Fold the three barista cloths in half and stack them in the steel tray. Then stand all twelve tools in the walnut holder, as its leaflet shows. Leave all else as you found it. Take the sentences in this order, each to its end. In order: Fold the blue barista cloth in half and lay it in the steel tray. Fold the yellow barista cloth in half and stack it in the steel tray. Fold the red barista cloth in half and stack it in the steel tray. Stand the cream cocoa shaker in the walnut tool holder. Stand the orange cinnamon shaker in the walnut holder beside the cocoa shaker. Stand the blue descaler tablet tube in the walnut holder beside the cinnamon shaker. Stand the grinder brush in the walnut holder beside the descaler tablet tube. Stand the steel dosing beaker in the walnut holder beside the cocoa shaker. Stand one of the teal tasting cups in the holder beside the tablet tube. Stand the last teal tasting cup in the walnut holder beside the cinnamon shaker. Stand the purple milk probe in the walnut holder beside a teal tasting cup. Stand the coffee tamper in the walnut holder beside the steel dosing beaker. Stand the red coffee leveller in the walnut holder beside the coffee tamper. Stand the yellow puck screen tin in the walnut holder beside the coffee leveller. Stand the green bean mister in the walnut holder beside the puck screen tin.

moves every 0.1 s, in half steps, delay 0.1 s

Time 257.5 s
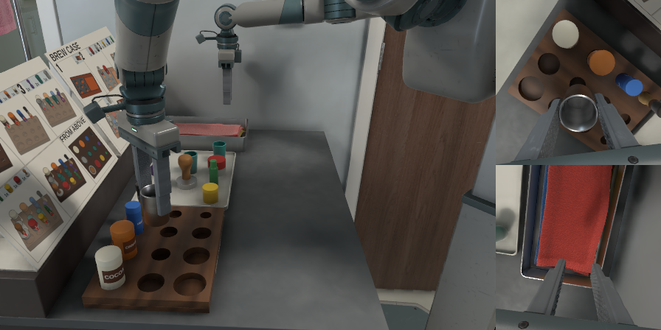C527 R484609578500600500502500600039e568530563 L458607408500600500431500573050e492483353

L499530398
L500554422
L500568454
L502570478
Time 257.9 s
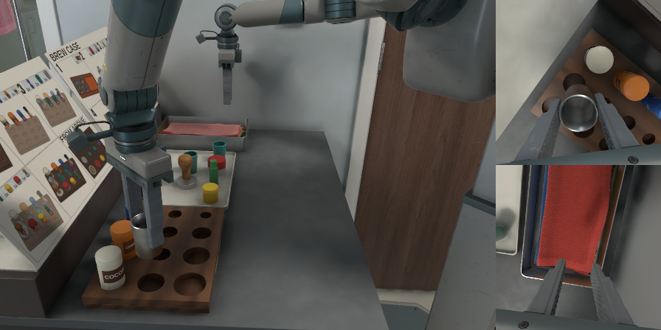C527 R484609578500600500502500600039e568530563 L457614393500600500431500572050e494481353

L502558495
L504542498
L504524500
hold
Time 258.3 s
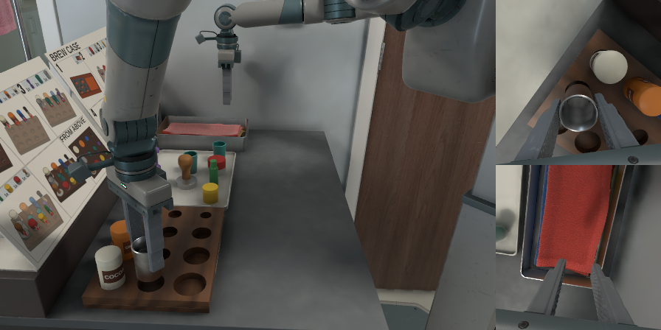C527 R484610578500600500502500600039e568530564 L457623392500600500431500572050e490486354

hold
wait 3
L503498501
L503502501
L502506499
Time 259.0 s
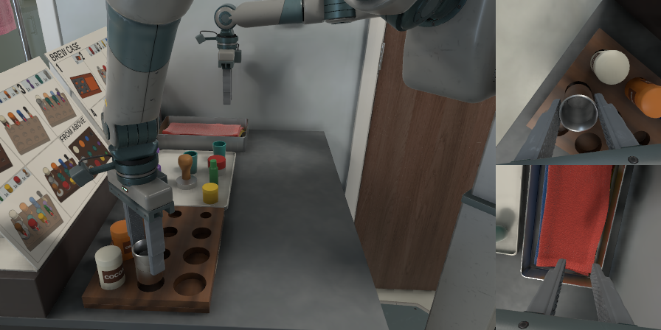C527 R484609578500600500502500600039e568530563 L457624393500600500431500573050e490487354

L504510498
L502512499
L502510499
L502510499
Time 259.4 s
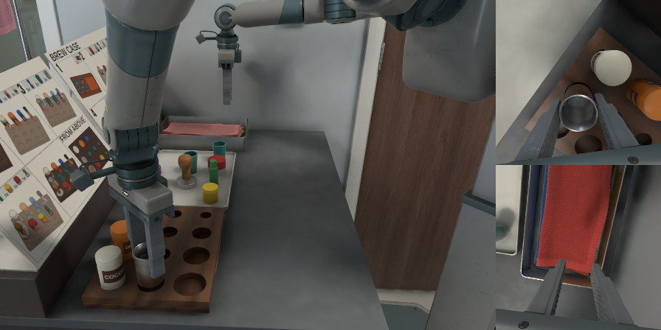C527 R484609578500600500502500600039e568530563 L457626392500600500431500572050e489488354

L504508498
L504510500
L504510500
L503510501
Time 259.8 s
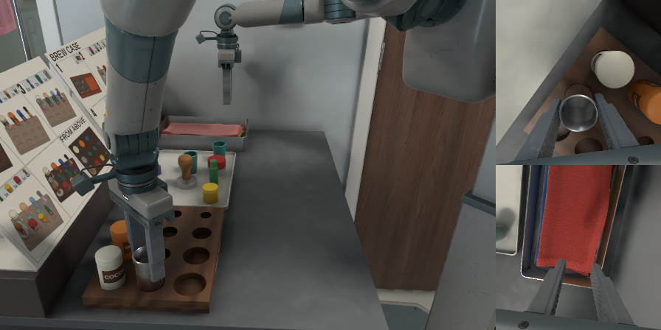C527 R484609578500600500502500600039e568530564 L457628392500600500431500572050e488490355

L503508501
L503508501
L504508498
L504510498
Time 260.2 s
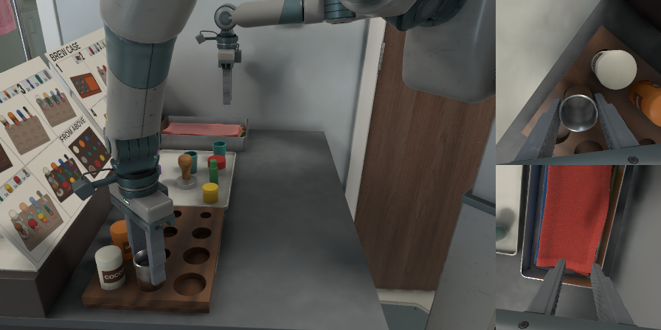C527 R484609578500600500502500600039e568530564 L457630393500600500431500573050e487491355

L502510499
L503510501
L503508501
L503498501
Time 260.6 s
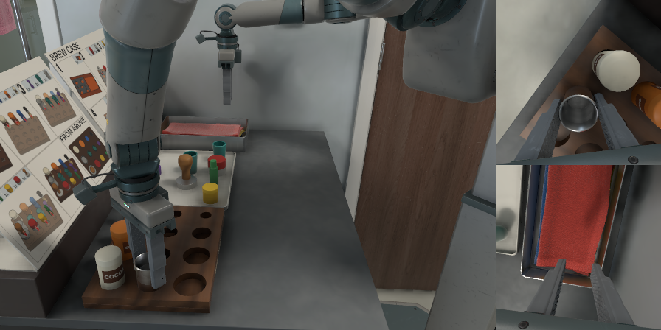C527 R484609578500600500502500600039e568530563 L457631392500600500431500572050e487492356

hold
hold
hold
hold
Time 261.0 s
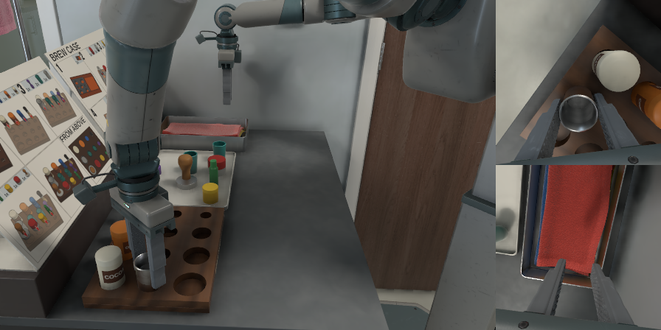C527 R484610578500600500502500600039e568530563 L457631392500600500431500572050e487492355

hold
L503498501500500500513
hold
hold
hold
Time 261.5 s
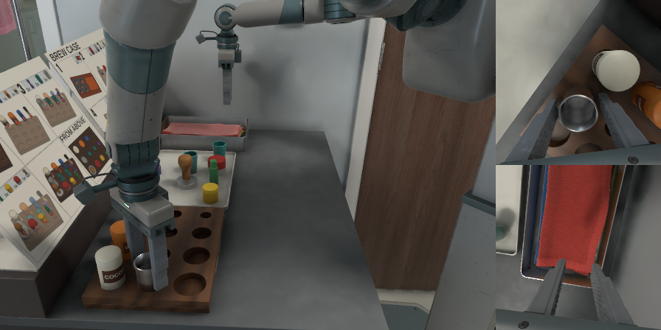C527 R484609578500600500502500600039e568530563 L457631392500600500431500572063e487492356

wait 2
L504480498
L504462498
L503436501501500502500
L505418504
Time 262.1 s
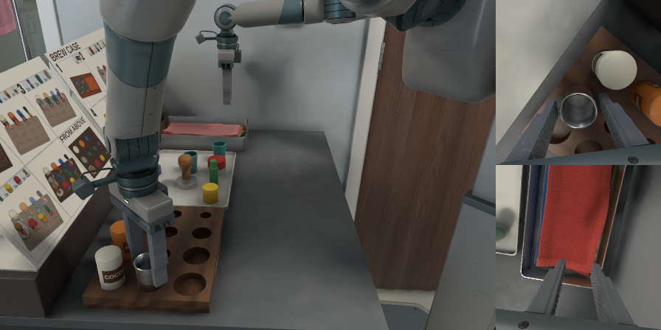C527 R484610578500600500502500600039e568530564 L457626392500600500431500572063e489489355

L505410522
L506414547
L505440579
L507468604500500500497
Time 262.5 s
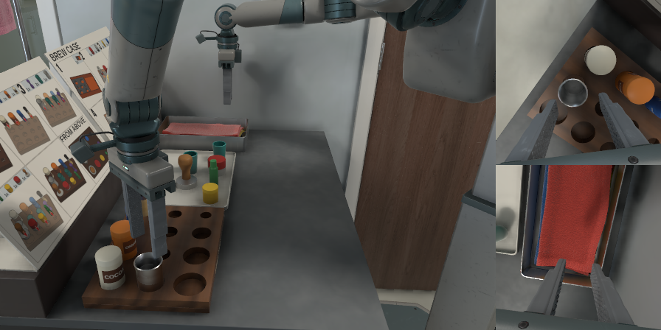C527 R484609578500600500502500600039e568530563 L457613399499600500431499572063e492481354

L507490617
L506498622
L507500624
L508500626
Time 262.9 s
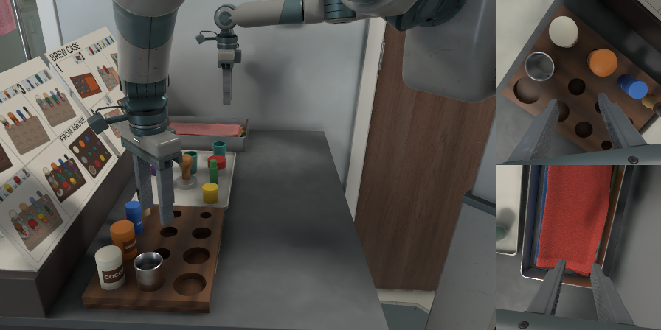C527 R484610578500600500502500600039e568530563 L458612419500600500431500572060e486492357

L508500626
L508500626
L507500624
L507498624500500500497
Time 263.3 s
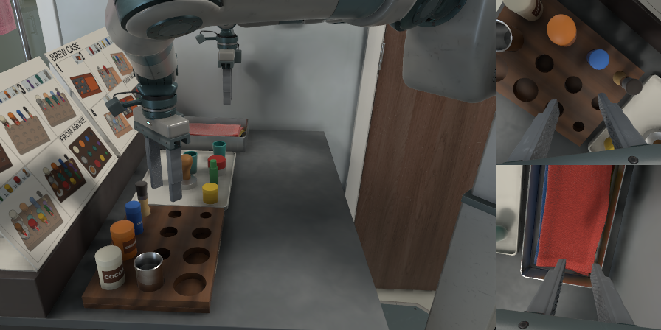C527 R484609578500600500502500600039e568530564 L459612440500600500431500573060e478510364

L507498624
L508498626e460612588
L510500625
L508498626
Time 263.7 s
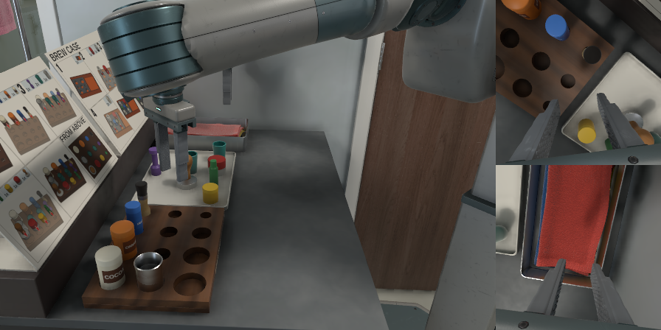C527 R484609578500600500502500600039e568530564 L459612460500600500431500572057e471529378

L508500626
L507500624501500502500
L507500624
L509498623501500502497
